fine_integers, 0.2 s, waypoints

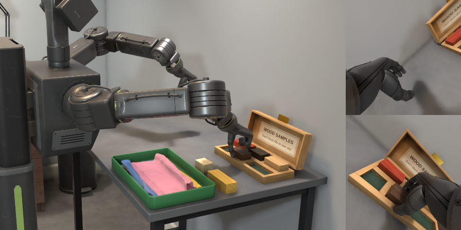R 582 -184 838, 9 -1 -100, 100 -3 9, 28, tips 12 11 104, 13 65 105, 5 38 53, -9 36 47, -18 35 43. L 562 122 952, 0 0 -100, -100 5 0, 47, tips 13 -10 104, 18 -69 105, 3 -69 105, -11 -69 102, -24 -71 92. Base. Camera -332 -1399 1412, 46 84 -29, 88 -47 2
58177,-18442,83835,22029,21389,844,2788,1177,1082,10430,1261,6482,10545,525,3778,5292,-885,3586,4665,-1836,3510,4259,56184,12156,95245,21687,-22694,16,4706,1288,-957,10430,1783,-6948,10530,326,-6898,10523,-1090,-6947,10248,-2356,-7087,9188,0,0,0

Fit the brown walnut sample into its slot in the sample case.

58177,-18442,84435,22024,21386,855,2888,1190,990,10435,1264,6463,10544,527,3730,5439,-895,3547,4801,-1819,3459,4408,56212,12138,95288,21718,-22735,30,4778,1268,-924,10452,1812,-6944,10514,329,-6896,10465,-1087,-6964,10250,-2345,-7087,9189,86,36,1
